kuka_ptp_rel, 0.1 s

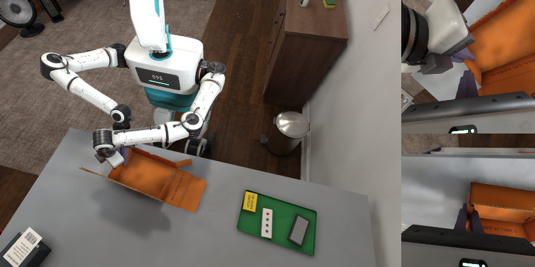R joints 120 20 -119 114 -101 66 -80, 497 -76 31, 49 -5 -87, 9 100 0, 9. L joints 96 1 -78 59 97 -89 32, 528 -87 91, 1 -29 -96, 46 85 -25, 0. Torso joints 212. Base. Camera 731 398 934, -46 -17 -87, -29 96 -3

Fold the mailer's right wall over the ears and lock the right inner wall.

R: PTP_REL {A1 0.00, A2 0.02, A3 0.01, A4 -0.05, A5 0.05, A6 -0.01, A7 -0.08}
R: GRIP(8.2)
L: PTP_REL {A1 -0.29, A2 0.06, A3 -0.11, A4 0.09, A5 -0.16, A6 0.22, A7 -0.04}
L: GRIP(5.0)
